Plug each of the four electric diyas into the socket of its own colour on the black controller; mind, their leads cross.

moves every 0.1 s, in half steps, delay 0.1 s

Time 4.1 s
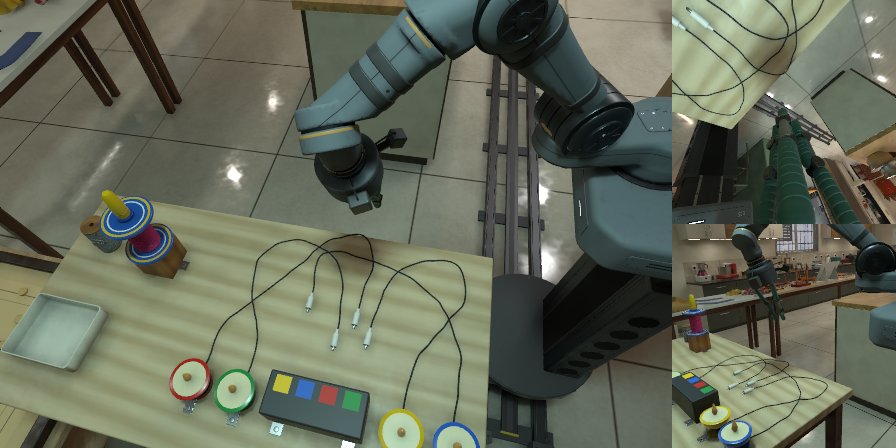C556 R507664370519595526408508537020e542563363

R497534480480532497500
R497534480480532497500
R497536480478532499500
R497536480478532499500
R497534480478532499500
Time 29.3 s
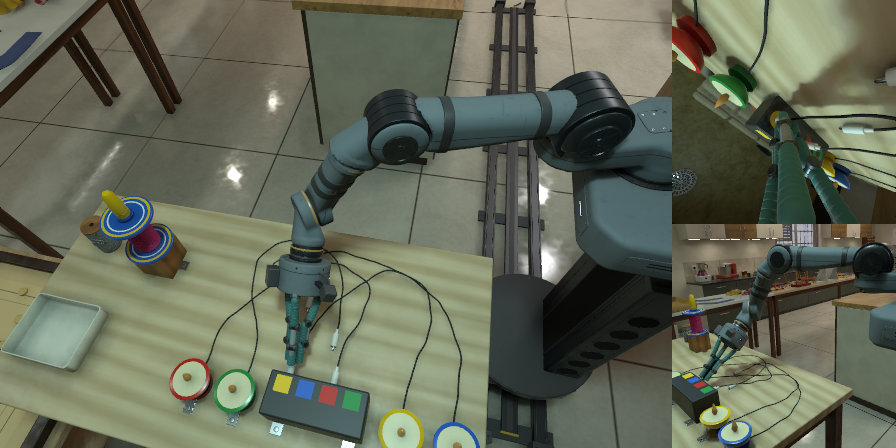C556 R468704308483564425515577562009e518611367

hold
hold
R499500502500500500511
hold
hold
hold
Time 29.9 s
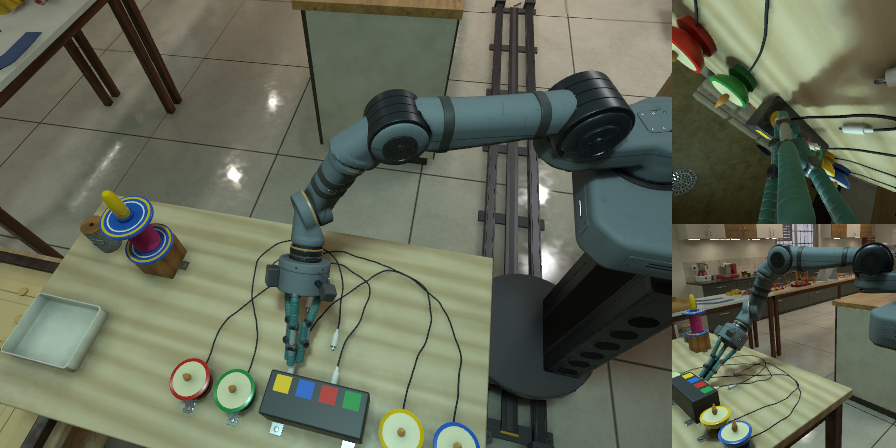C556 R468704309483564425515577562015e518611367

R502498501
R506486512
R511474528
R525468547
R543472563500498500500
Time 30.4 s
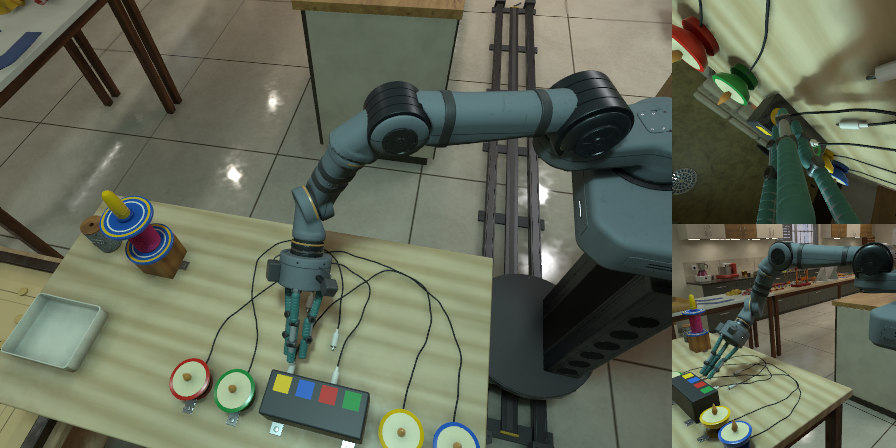C556 R469701311482564425515577562020e518607369

R559484575500496500500
R568500579
R569516575501496498500
R561526559501494498500
R543534535
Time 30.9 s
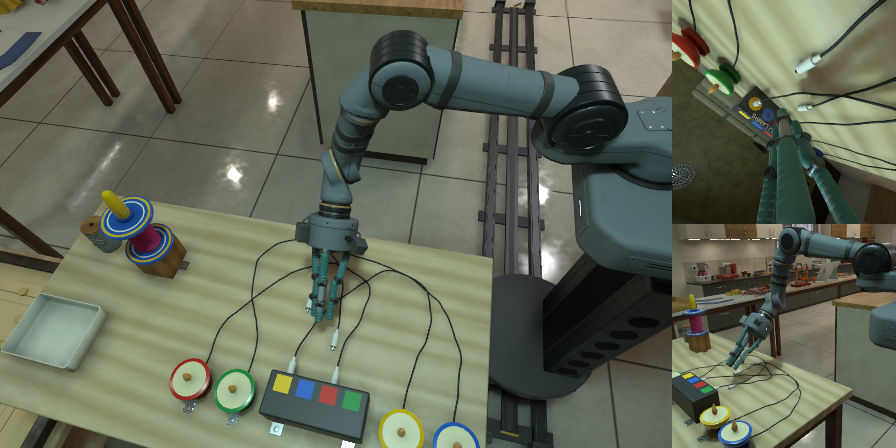C556 R484699330483564425513577563020e520597384

R525534517
R512522504
R504508501
hold
hold
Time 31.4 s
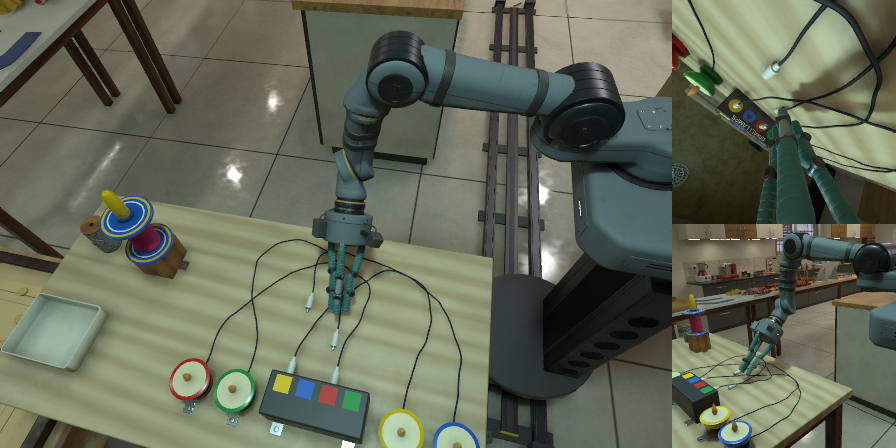C556 R490705335485564425512576563020e520601388

hold
hold
R501500496
hold
R501500496
hold
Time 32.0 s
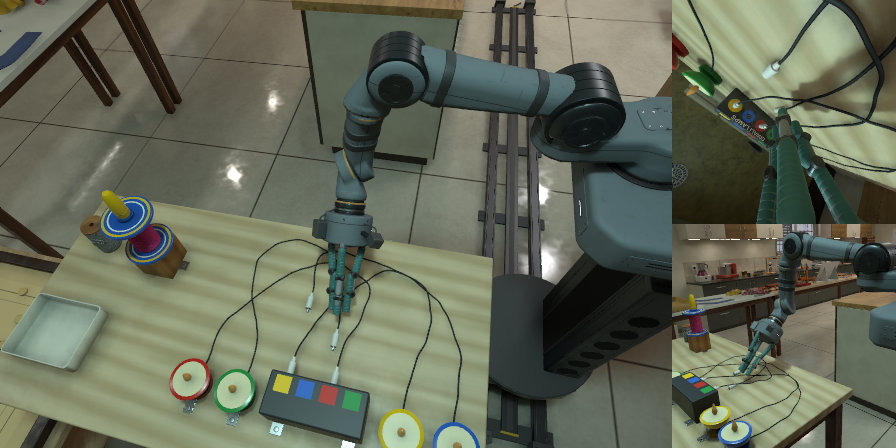C556 R490705335485565425513576563020e520601388

hold
R496506482500502500500
R493514462500504500500
R494522455500506500500
R495526461500506500500
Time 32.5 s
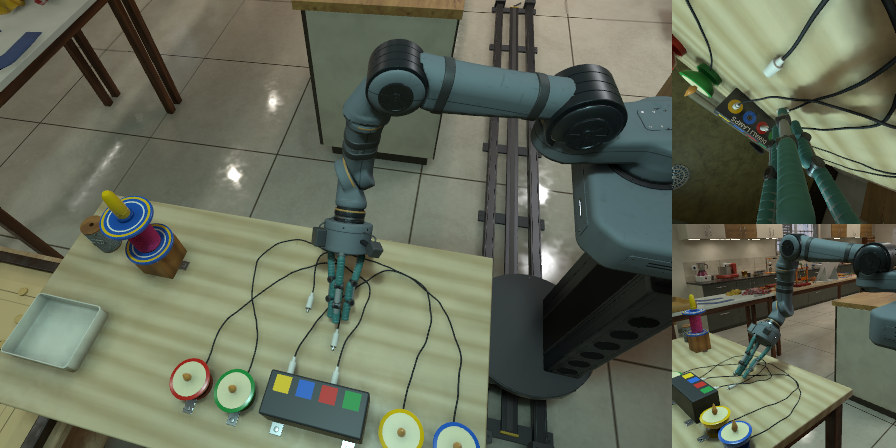C556 R489707330484565425514576563020e519602384

R497524475
R498520486500502500500
R496512495
R498508499500500500480
hold
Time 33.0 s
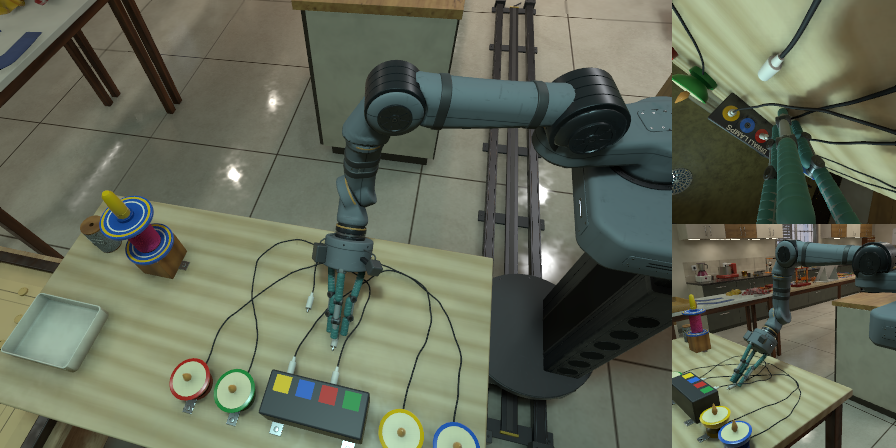C556 R489711325482564426515577563020e518607379

R500508500
R502506497500500500500
hold
hold
hold
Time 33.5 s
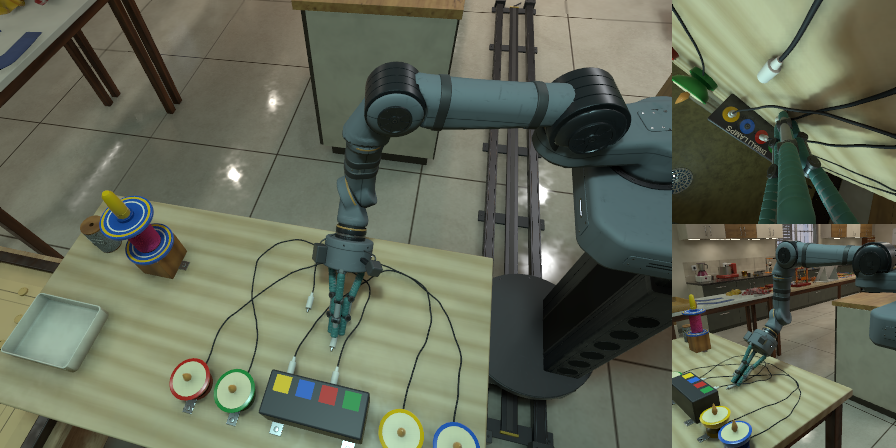C556 R488712325482564425515577562009e518608379

hold
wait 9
R504486498
R510468497
R524450491
R542448481
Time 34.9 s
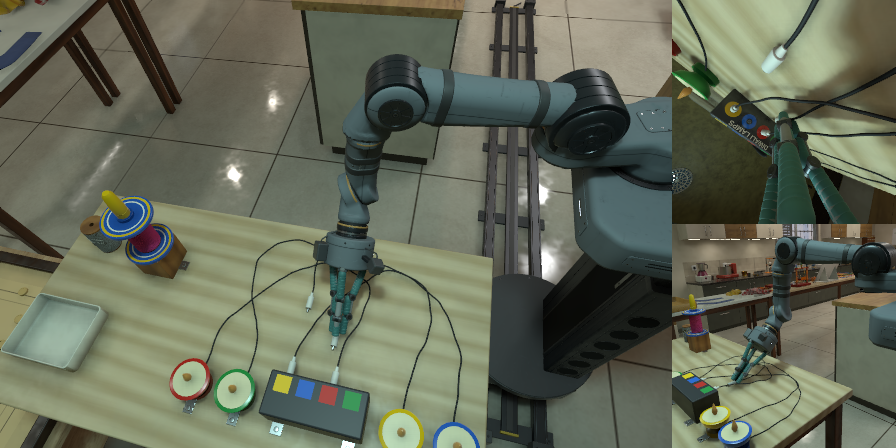C556 R490708324482565426515576563009e519605379

R553464463500498500500
R553486447
R537504438
R516514442498498499500
R505514454
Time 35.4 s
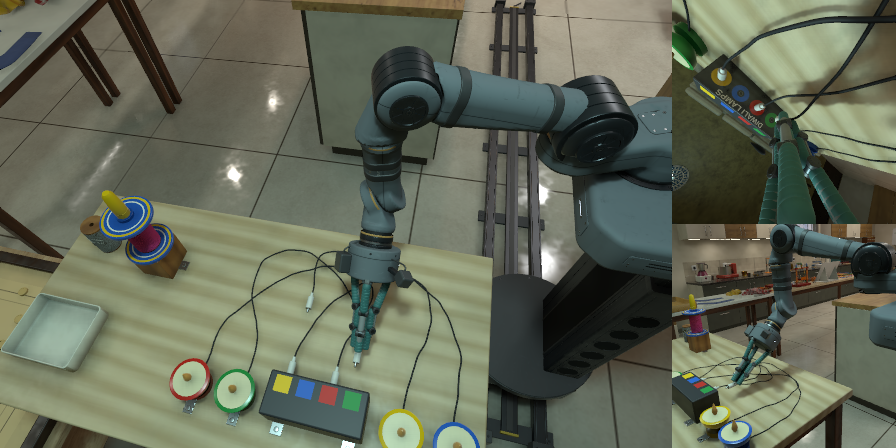C556 R502703311483565426515576563009e521597366

R497508468
R496502482
hold
R500500500
hold
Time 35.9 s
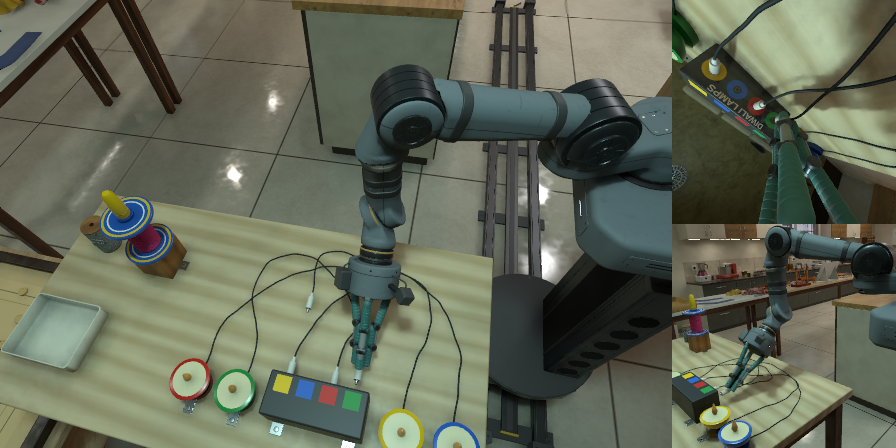C556 R501704306483564425515577563009e521598362

hold
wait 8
R499500494
R498500486
R498500483
R498500483
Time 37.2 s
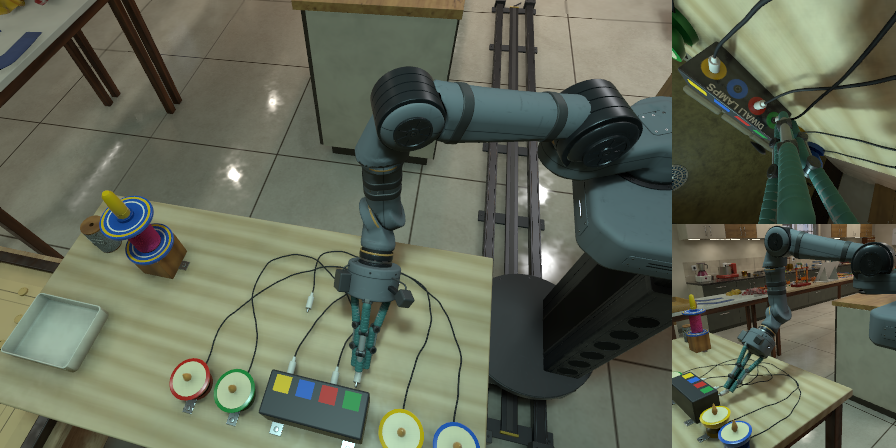C556 R501704304483564425515577563009e521598360

R496498485
R498498483
R497498478
R495500471
R495500464499498502500
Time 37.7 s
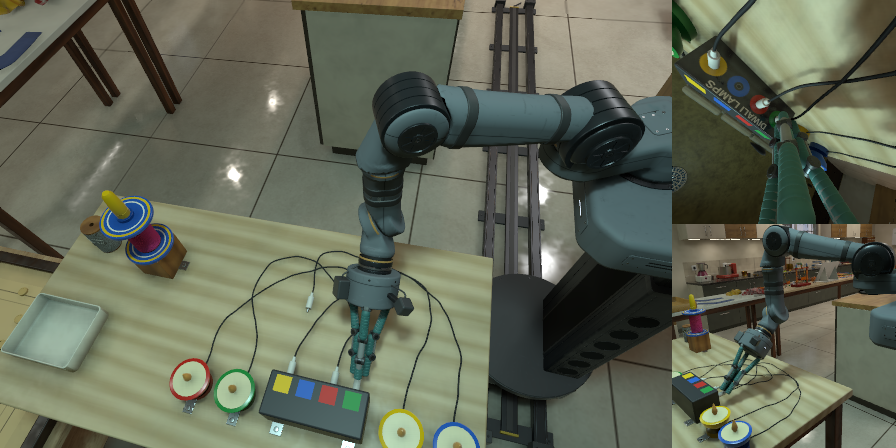C556 R500704301483565426515576563009e521598358

R496500462
R495498461
R494498458
hold
R495498461
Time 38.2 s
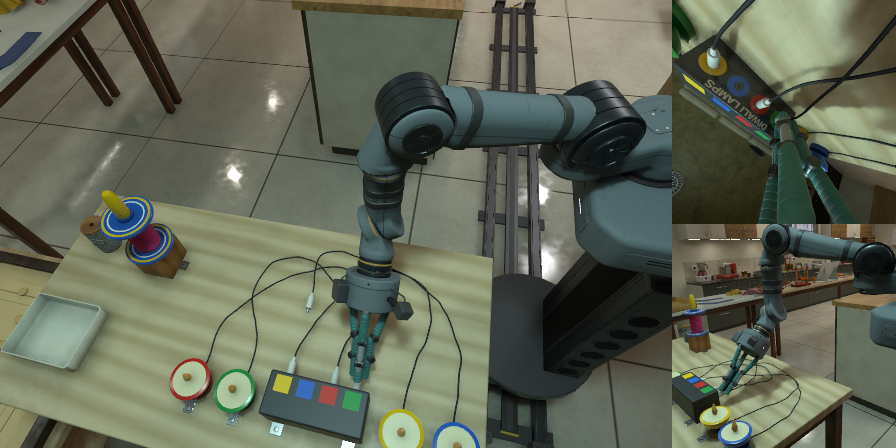C556 R500704300483567428516574565009e522597355

R495498474
R497500488
R498500496
R499500502
R500500503
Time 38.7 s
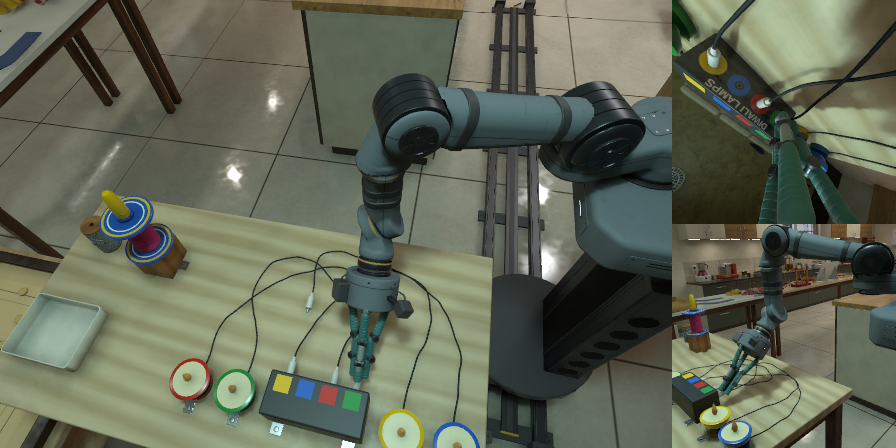C556 R500704301483565426514576563009e521597357

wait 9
R499500504
hold
hold
hold
hold
hold
hold
hold
hold
R499500504500500500510
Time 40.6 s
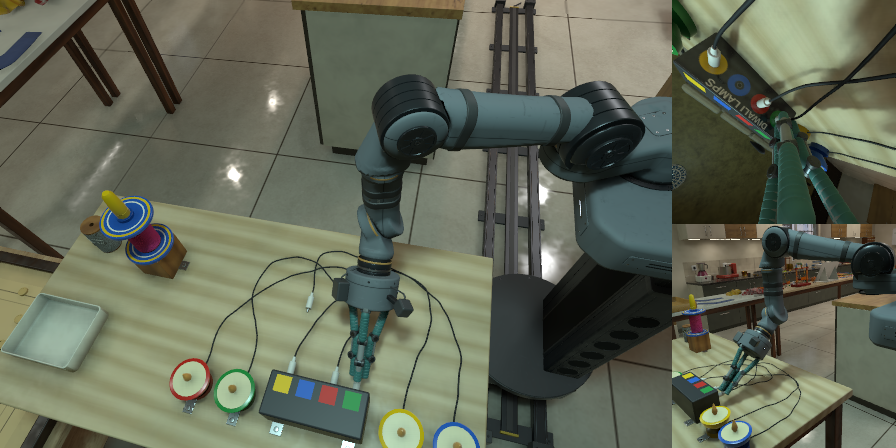C556 R500704301483564425514577563009e521598358

hold
hold
hold
R500498500
R500486510
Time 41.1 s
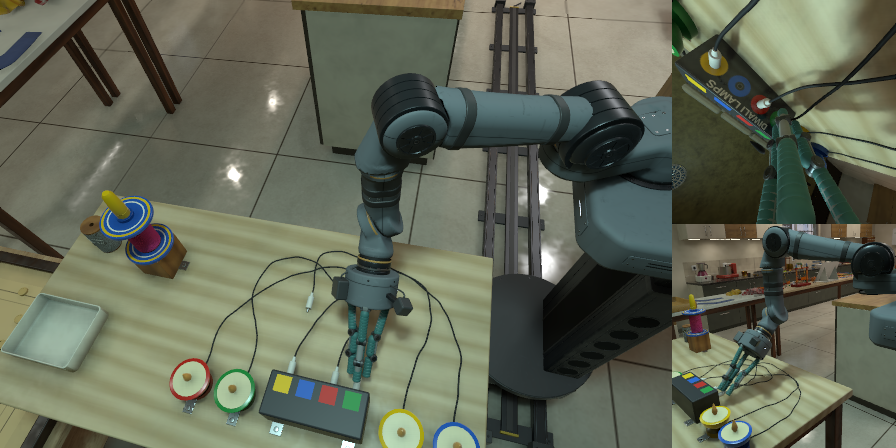C556 R500704301483564425514577563019e521598358

R496472525
R487466548
R477468570
R467476590500498500500
R461486601
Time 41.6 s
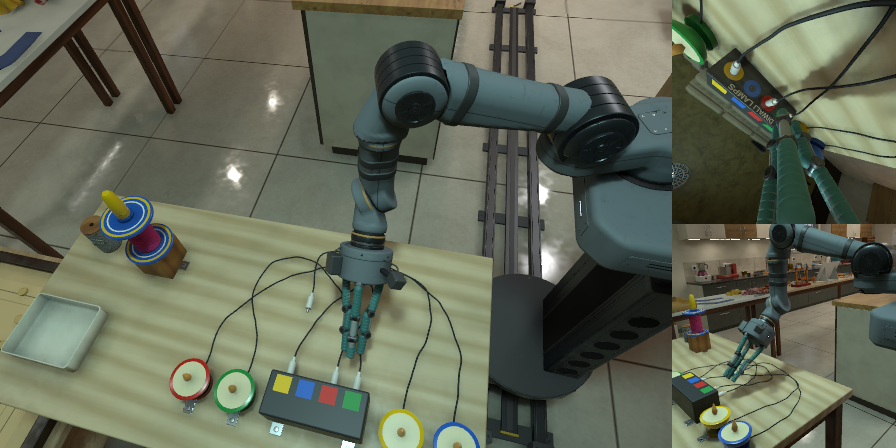C556 R497697313483564425514577563019e522592367

R459496604
R456504602498498499500
R454510601
R455516599500498500500
R457524590
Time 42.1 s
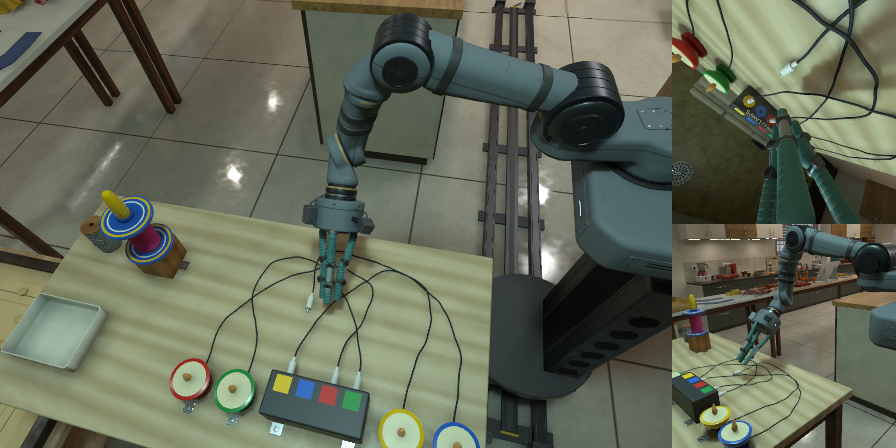C556 R485697341485564425513577563019e522596390

R462528574
R469532547502500501500
R479532524
R490520507
hold
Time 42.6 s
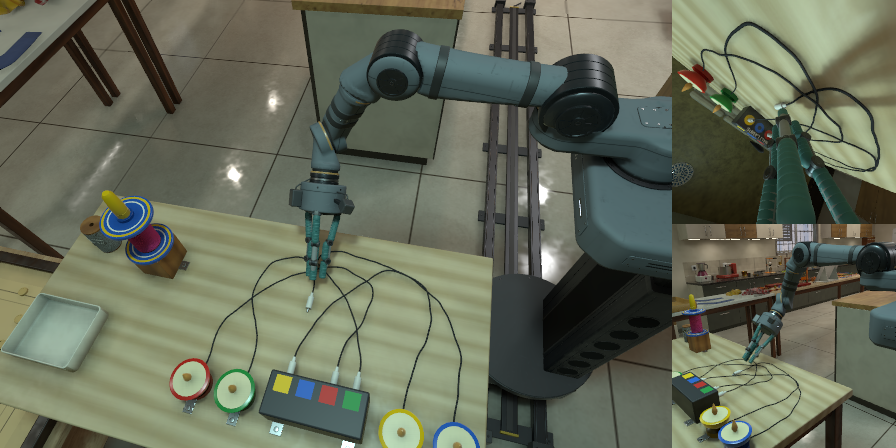C556 R477705355486564425512577563019e521609402

R499500502500500500500
hold
hold
R495506484
R490514467500502500500
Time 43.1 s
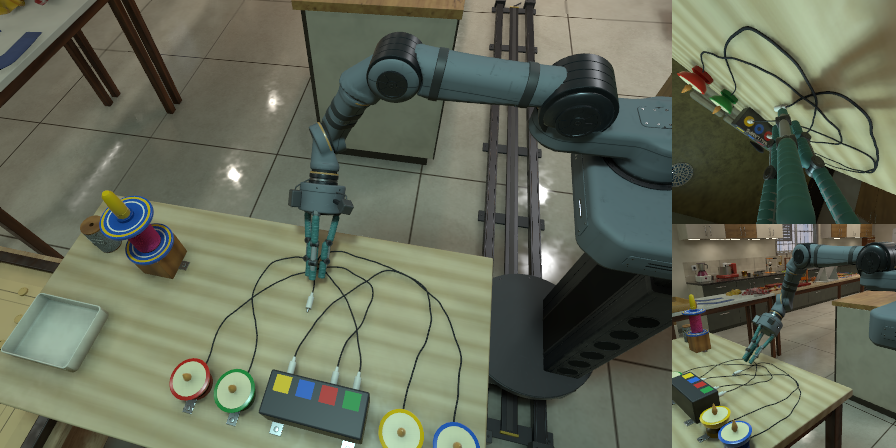C556 R476705355486564425512577563019e521610402

R489522462502504501500
R491526468
R496524479500502500500
R497518488
R498512493
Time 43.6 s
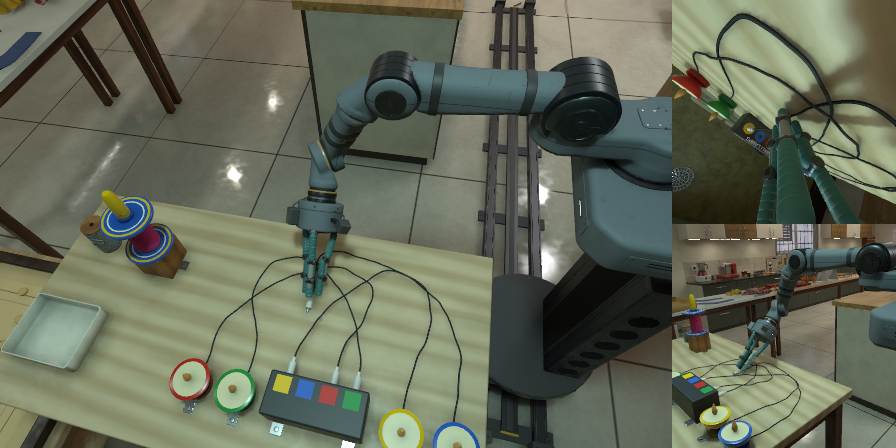C556 R474711347484564425514577563019e520615396

R500508497500500500481
R500506500
hold
R501504498
hold
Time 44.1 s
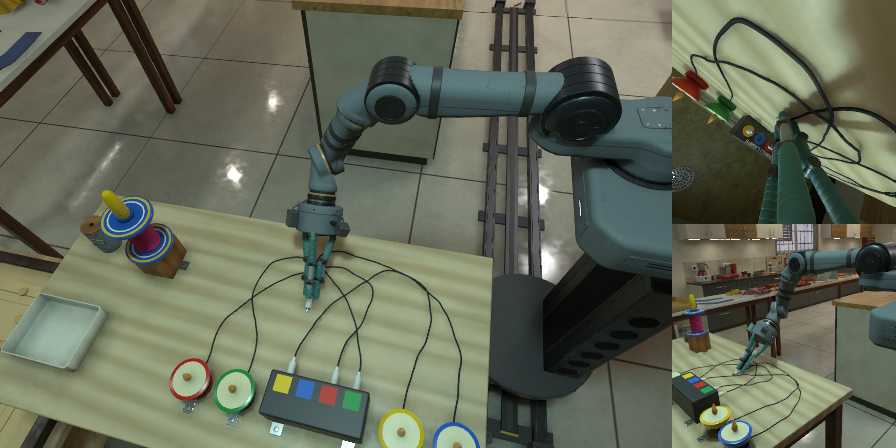C556 R474712347484564425514577563009e520617396

hold
hold
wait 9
R503480492
R509460482500502500500
R517448455
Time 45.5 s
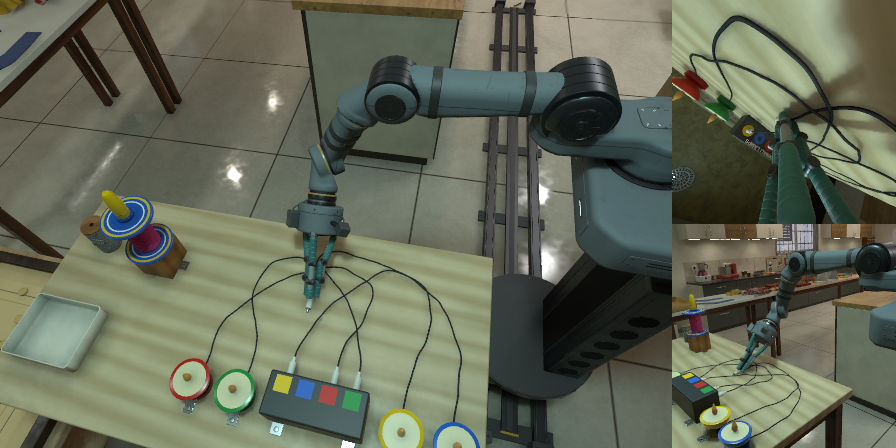C556 R474711346484564425514577563009e520615395

R526452429500502500500
R526470407
R523488397500502500500
R515504401
R504512415500502500500
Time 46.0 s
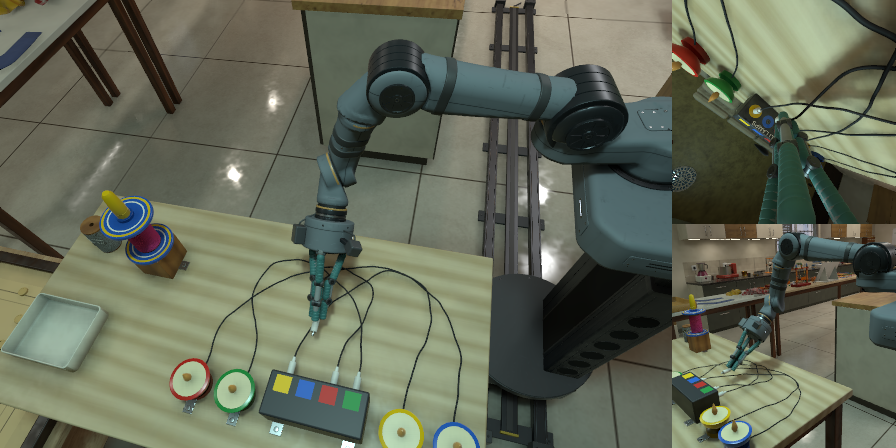C556 R480701327482564426515577563009e519601380

R498512436
R495508456500502500500
R497504478
R498502493
hold
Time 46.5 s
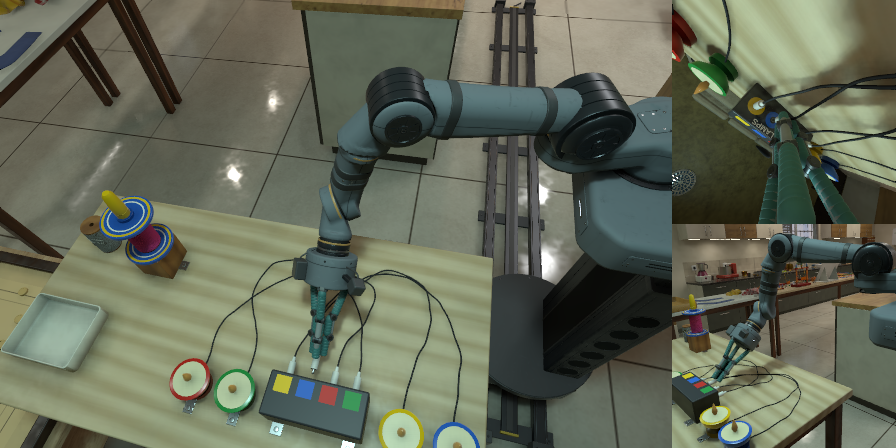C556 R480704311481565426516576562009e519603368

hold
hold
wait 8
R498500493
R497500488
R496500485
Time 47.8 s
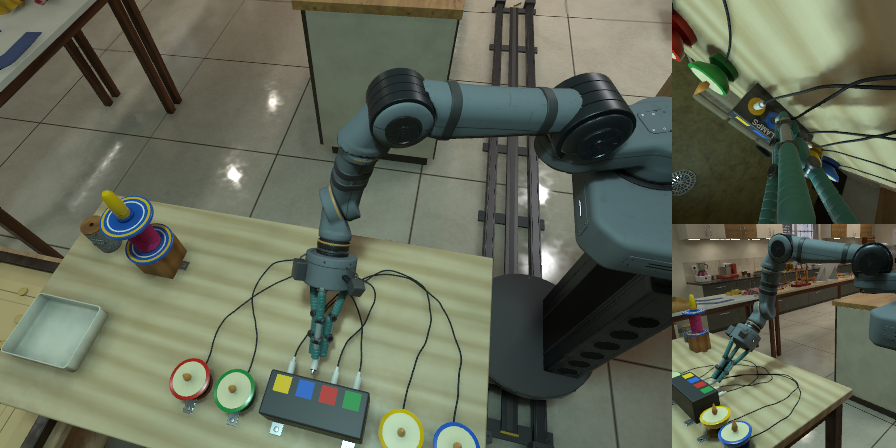C556 R480704311481564426516577562009e519603368

R496500485
R496500485
R496500482
R497498475
R497498465
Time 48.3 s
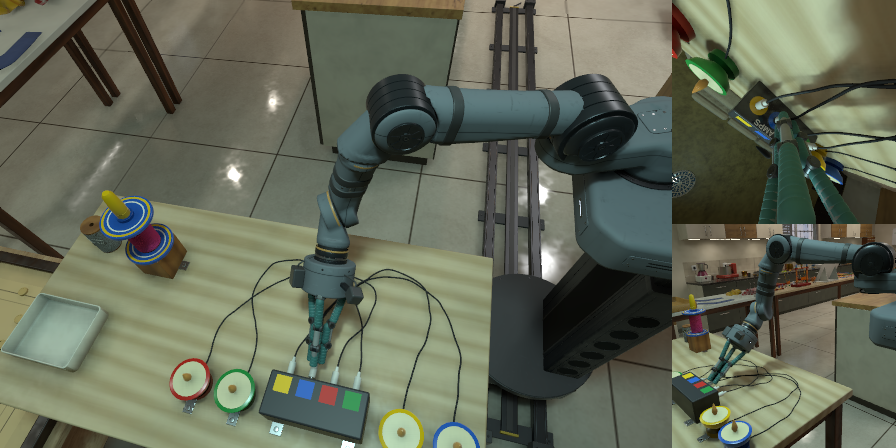C556 R479704308481565426516576563009e519603365

R495498456
R495498451
R494498455
R495498454
hold
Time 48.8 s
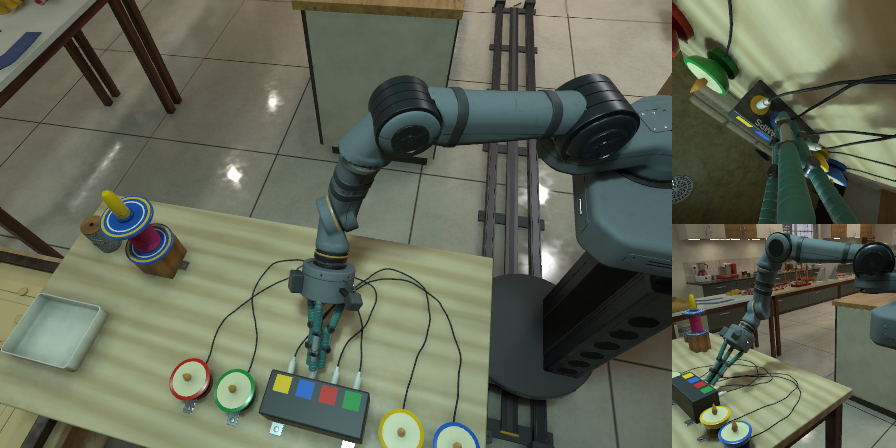C556 R479704306481567428517574565009e520603362

R495498456
R496498472
R498500486
R498500496
R498500503
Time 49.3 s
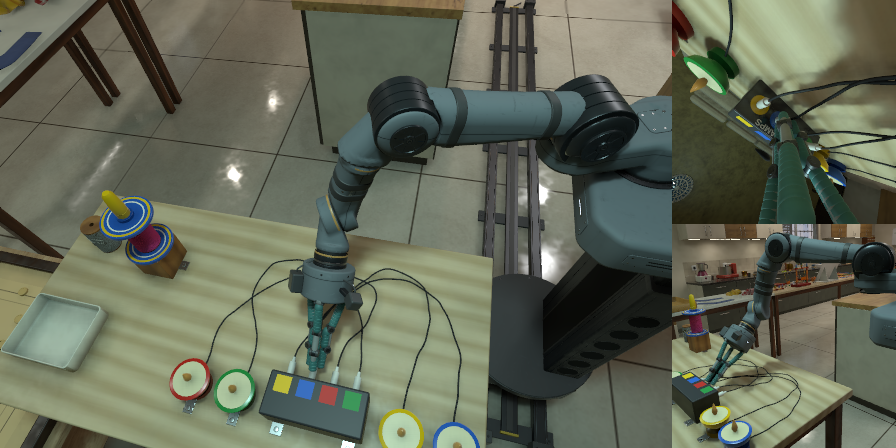C556 R479704306481566427516575564009e519603362

R498500503
R499500502
hold
hold
hold
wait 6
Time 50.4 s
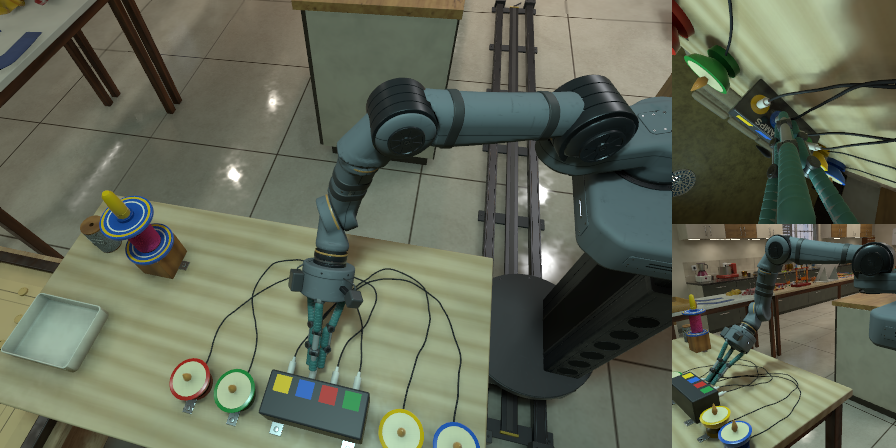C556 R479704306481564426516577562009e519604364

hold
R498500506500502500511
hold
hold
hold
R501498498
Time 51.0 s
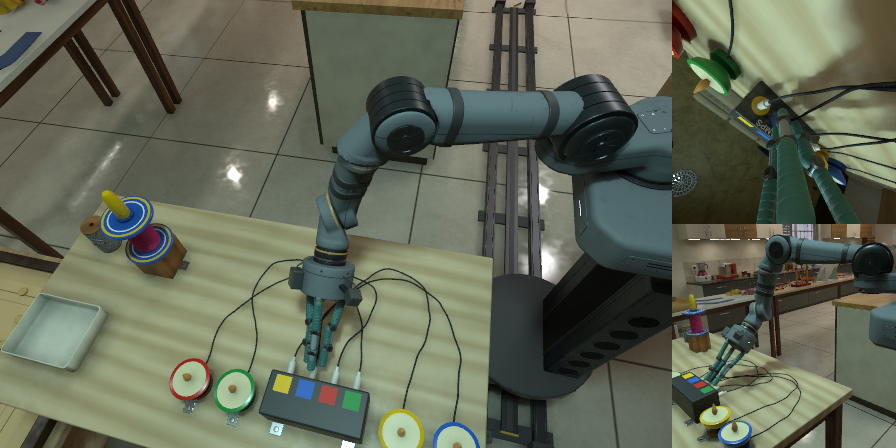C556 R478704307481564426516577562020e519604364

R504486505
R504470515
R506452532
R511442546500500500540
R515442554500498500540
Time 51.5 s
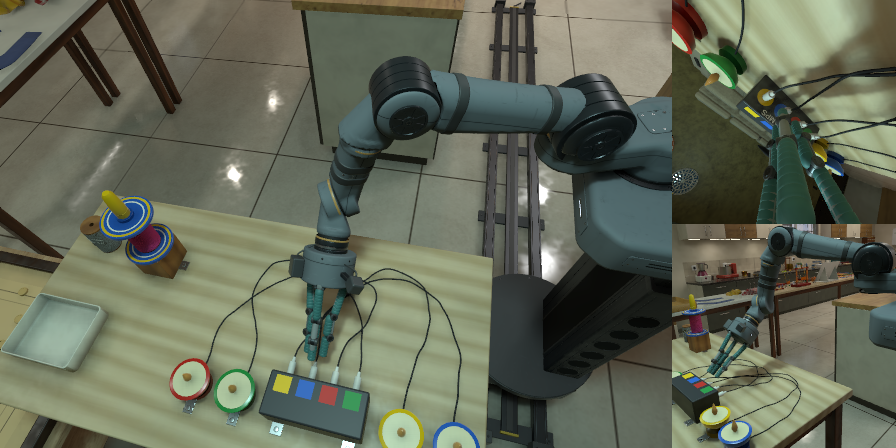C556 R480695313480564426516576562020e521594369

R515448554498498499540
R511462546498498499540
R508474536498500499540
R506486519501500498533
R502494507
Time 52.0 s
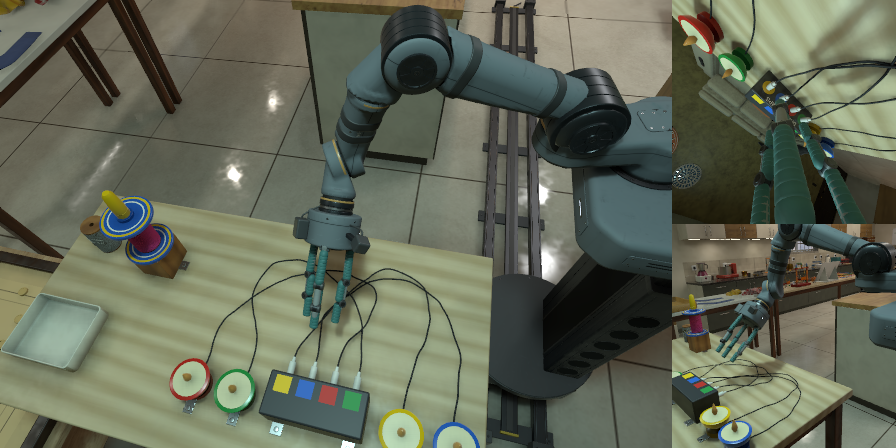C556 R482685323480564426516577562055e524586377

R501500498500498500500
hold
hold
hold
hold
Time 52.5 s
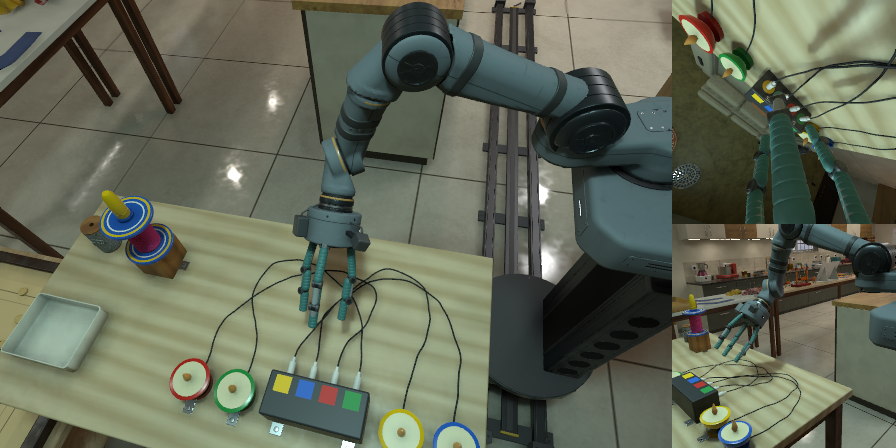C556 R483685323481564426516577562075e524585377

hold
hold
hold
hold
hold
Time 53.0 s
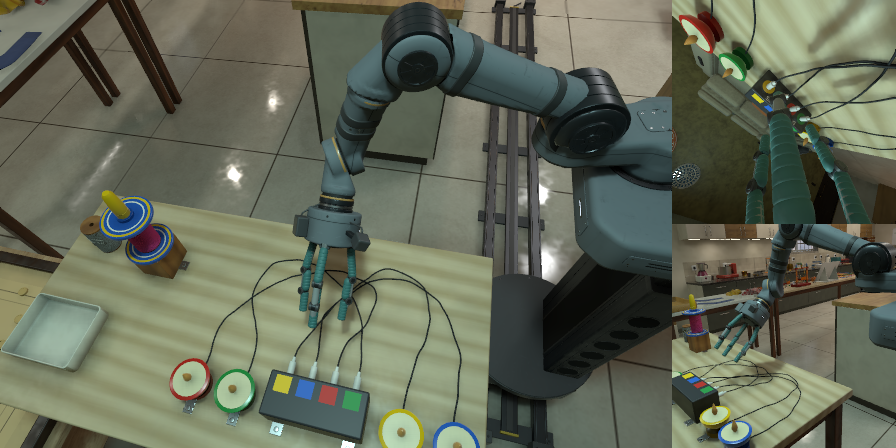C556 R483685323481564426516577562074e524585377

done
